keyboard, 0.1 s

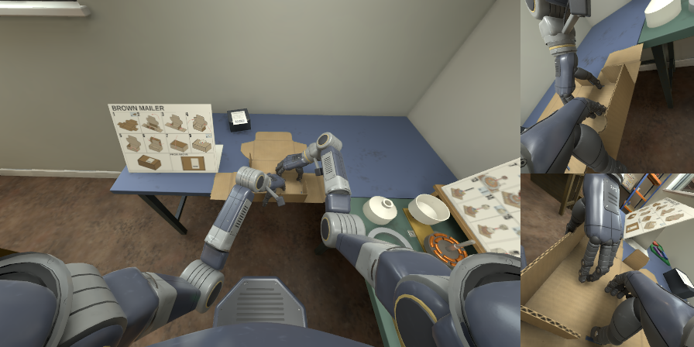R 131 636 466, 0 100 1, -99 0 15, 66, tips 16 6 125, 21 85 125, 4 87 125, -12 89 122, -28 91 109. L 57 628 365, -2 100 -2, -71 -3 -70, 96, tips 16 9 123, 21 -104 125, 4 -106 126, -13 -107 122, -28 -104 102. Base. Head 0 53. Camera 1433, 0 79 61, 100 0 0

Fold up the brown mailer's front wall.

R> x2 thumb 0 -3 0 middle -1 2 1 L> x1
